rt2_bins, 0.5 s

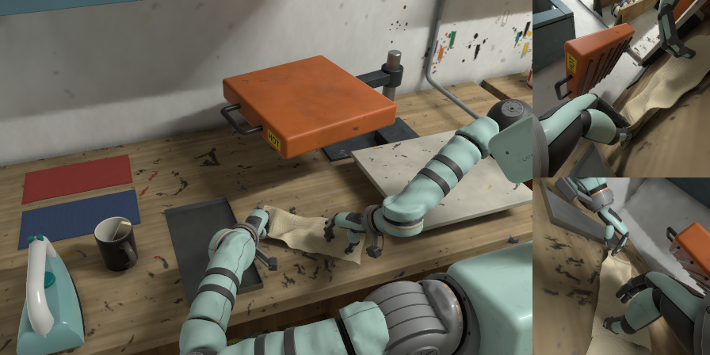R 439 155 23, 16 9 -98, 85 48 19, 36, tips 13 15 105, 18 64 105, 3 64 105. L 536 300 17, 41 -29 -87, -71 50 -50, 0, tips 12 -32 105, 17 -42 105, 4 -41 106. Camera -271 556 832, 75 -24 -61, -32 -95 -1

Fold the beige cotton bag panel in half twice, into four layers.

0 125 126 125 128 128 128 142 128 128 128 128 128 128 128 128 128 128 128 128 128 128 128 255 128 128 128 128 128 128 128 128 128
